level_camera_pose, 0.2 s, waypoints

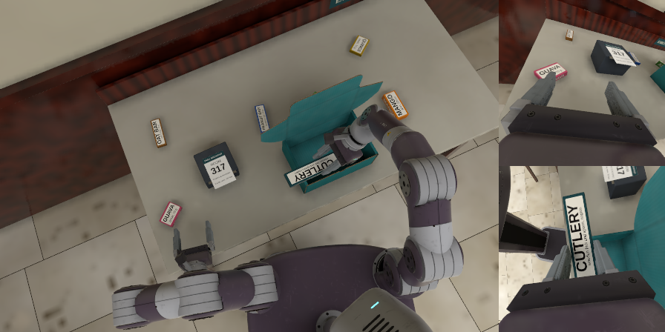R 152 1132 374, -52 82 -23, -42 -1 91, 44. L -252 1274 205, -18 31 93, 97 -10 22, 94. Base. Camera 2119, -5 95 31, 100 6 0
R538783343448582477458499591044 L437818301482531593597490522094 B500500500

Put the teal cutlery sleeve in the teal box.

R548785350449583477458500591041
